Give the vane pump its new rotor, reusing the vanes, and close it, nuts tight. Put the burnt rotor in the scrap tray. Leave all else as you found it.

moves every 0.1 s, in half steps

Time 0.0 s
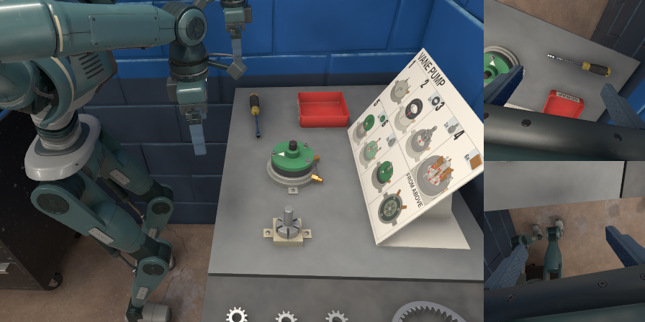C541 R472598394501600500508500400110e417528345 L489594476500600501493499600110e442531533

hold
B501498497
B505493488
B509487477
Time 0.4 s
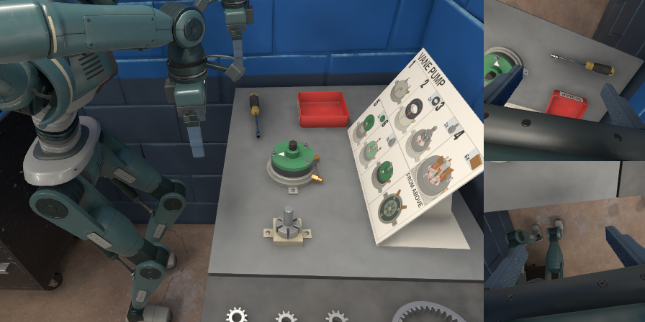C541 R471597390501600500505500400110e416528343 L491594472500600500495500600110e444531531

B513480466
B516474457
B519470450
B520467445
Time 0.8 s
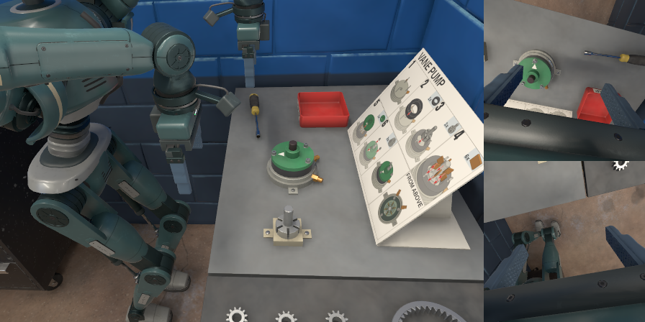C541 R469598365501600500492500400110e408528328 L500594443500600501509499600110e460531511

B521466441
B521465441
B521466443
B519469448
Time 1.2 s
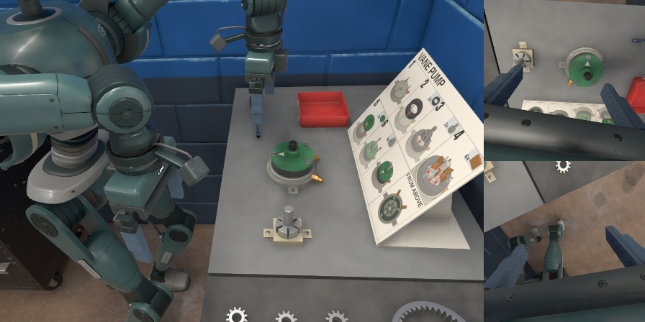C541 R461598334501600500474500403110e394528308 L505594405500600501527499596110e478531478

B517473454
B514478462
B511484471
B506491483
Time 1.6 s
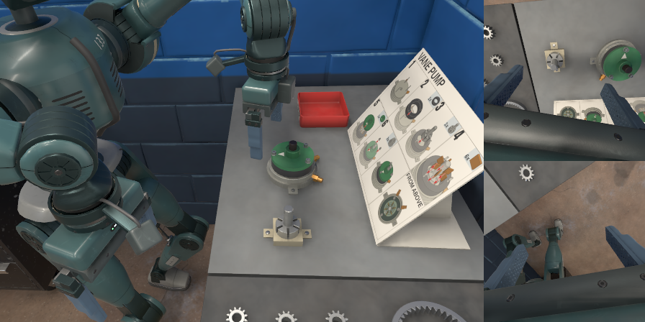C541 R454598316501600500464500407110e383528296 L505594382500600501537499593110e487531455

B502496494
hold
hold
hold
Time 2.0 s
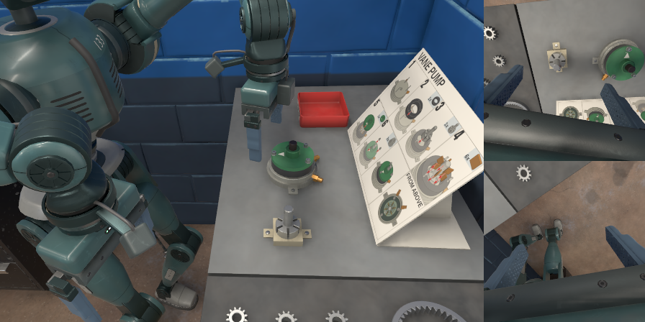C541 R453598316501600500463500407110e382528295 L505594382500600501537499593110e487531453

hold
hold
hold
L501500502500504500460
L505500507500512500460
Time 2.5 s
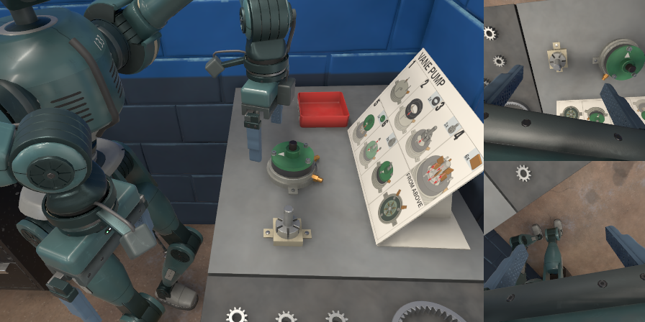C541 R453598316501600500463500407110e382528295 L505594382500600501539499592105e488531454

L511500519500530500460
L518500532500550500460
L525500546500574500460e514514544
L534500558500594500460e514518555
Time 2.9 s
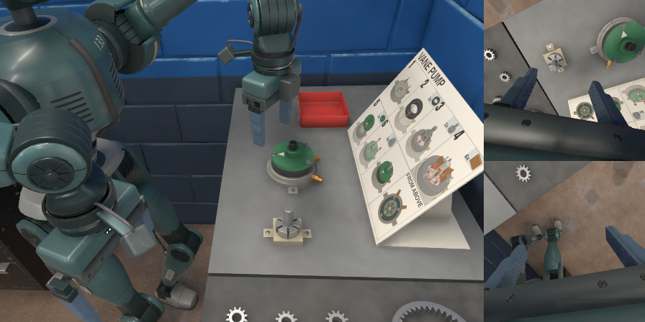C541 R453598315501600500463500407110e382528295 L509594388500600500570499572069e490533460

L537500565499604498460e514524561
L539500567499610498460e512526562
L540500568502614499500e509526559
L539500567502614499500e505526556
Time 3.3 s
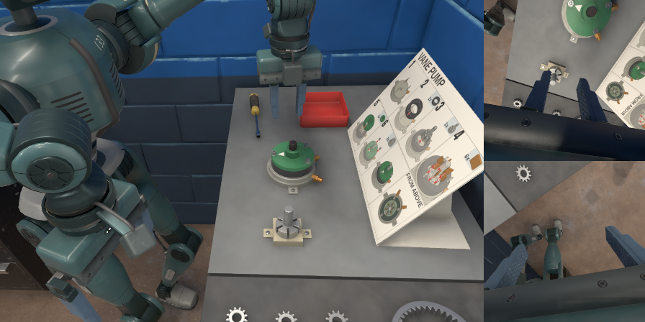C541 R453598316501600500463500407110e382528295 L517594403501600500600499497033e493539474

L538500569502612499500e503526554
L538502569500612500500e500526553
L540516568500614500500e500530551
L539532567501612497500e500534547
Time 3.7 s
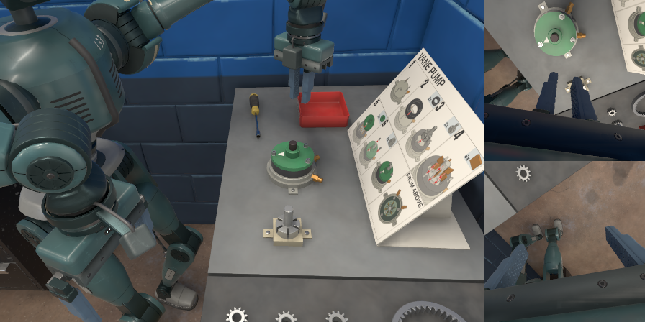C541 R453598316501600500463500407110e382528295 L525595418500600500563500422020e493545486

L535558560501600497500e501542542
L529578551500586500500e500544536
L522588537500564500500
L515588524500542500500
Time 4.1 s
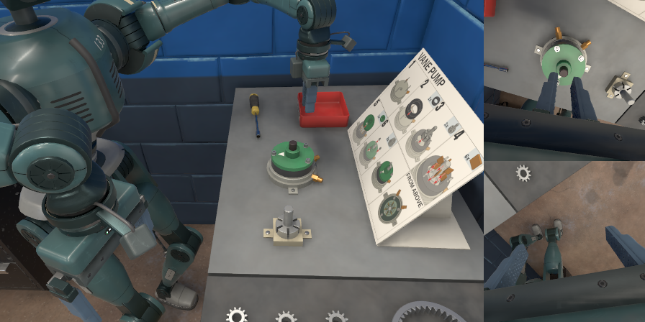C541 R453598316501600500463500407110e382528295 L532611430500600500503500400020e493554494

L507588512500522500500
L503584503
L500564500e504522499
L499542498499500498500e503512497
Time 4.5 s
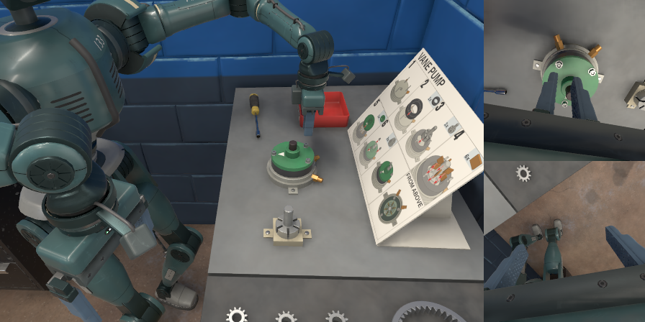C541 R453598315501600500463500407110e382528295 L533629431499600500493500400020e494562494

L500520500e501502497
L500506500
hold
hold
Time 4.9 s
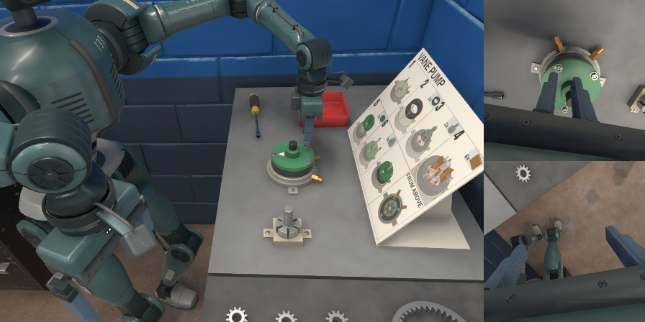C541 R453598315501600500463500407110e382528295 L533632431500600500493500400020e494562494

L501504502
L501510502
L500520506
L501526508
